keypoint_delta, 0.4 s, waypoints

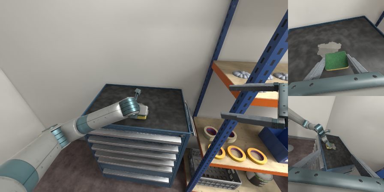R 309 272 342, -69 39 61, 54 -27 79, 128. L -30 524 552, 12 73 67, 99 0 -17, 86. Camera 572, 0 59 81, 100 0 0

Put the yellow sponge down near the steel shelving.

R500500500500500500500500500 L499495500497501499505502498
